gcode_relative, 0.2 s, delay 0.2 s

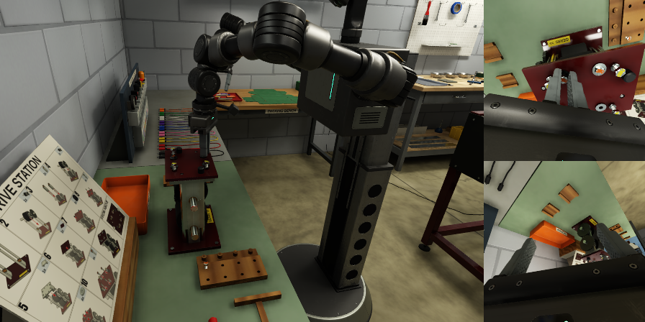R 455 -334 1122, 25 40 -88, -85 53 0, 100. L 559 126 1027, 0 0 -100, 45 90 0, 12. Camera 667 950 1394, -24 -87 -43, -97 24 4

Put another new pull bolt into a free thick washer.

T2 G91 G1 X1.0 Y0.4 Z-0.1 A0.0 B-0.1 C-10.4 S0.0
